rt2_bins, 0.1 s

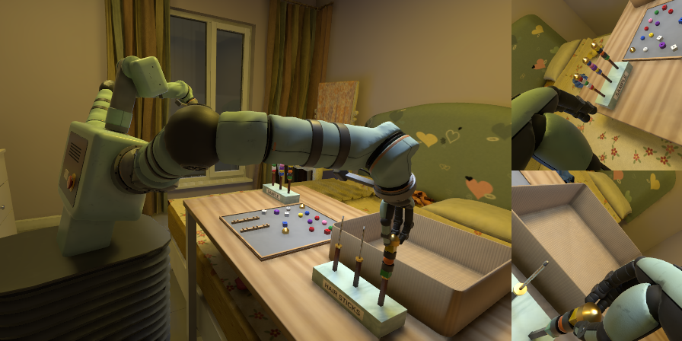R 387 -685 972, -1 0 -100, 99 -12 -1, 18, tips 13 24 104, 18 55 105, 3 55 105. L 530 239 1078, 0 0 -100, -77 64 0, 81, tips 13 10 103, 18 -89 104, 3 -90 105. Base. Camera -140 -858 1209, 66 71 -23, 74 -67 5

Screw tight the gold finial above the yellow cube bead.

0 128 128 129 129 128 85 244 129 129 127 128 128 128 128 128 128 128 128 128 128 128 128 0 128 128 128 128 128 128 128 128 128 128 128 128
